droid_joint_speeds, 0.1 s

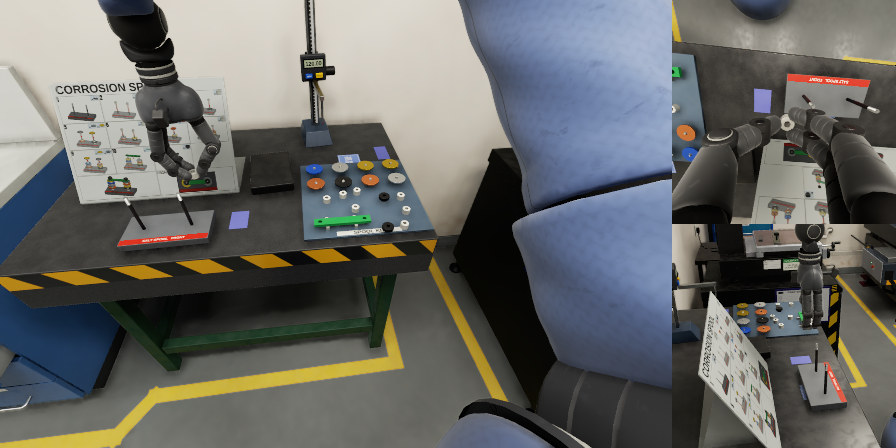R joints 125 13 -115 96 -70 32 95, 756 39 170, -1 0 -100, 24 97 0, 7, tips 0 -15 176, 15 15 178, -15 14 177. Torso joints 510. Base. Camera 132 -34 530, 67 -27 -69, -38 -93 0

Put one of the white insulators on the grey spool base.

[-0.11, -0.40, 0.09, -0.43, -0.06, 0.07, 0.00, 1.00, 0.000, 0.000, 0.000, 0.000, 0.000, 0.000, 0.000, 0.000, 0.000, 0.000, 0.000, 0.000, 0.00]
